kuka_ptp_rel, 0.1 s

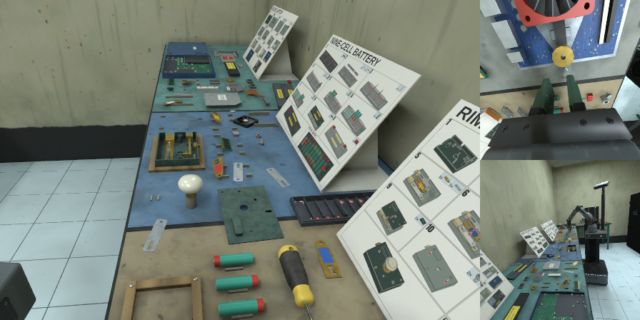R joints 125 42 90 0 48 45, -231 -416 864, 0 0 -100, -17 99 0, 25. Torso joints 479. Base. Camera -120 -381 1225, 86 -2 -51, 0 -100 4

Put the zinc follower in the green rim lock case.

PTP_REL {A1 -0.06, A2 -0.63, A3 1.15, A4 -0.01, A5 -0.54, A6 -1.19}
